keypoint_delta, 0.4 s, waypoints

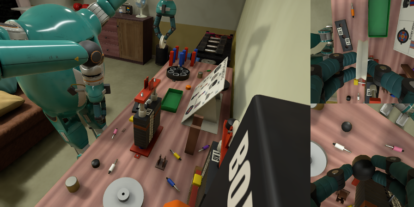R -182 408 457, -1 100 -1, -21 0 98, 23, tips 0 -20 145, 12 19 147, -12 20 146. L 49 210 824, -3 100 1, 92 3 -38, 9, tips 0 12 145, 12 -13 146, -12 -13 146. Base. Camera 623, 3 60 80, 100 -4 0

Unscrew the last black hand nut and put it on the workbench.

R497605498487501519518500490t500516494i500489496m500490497 L500500500492501503508501497t500485493i500512495m500511496 B500500500
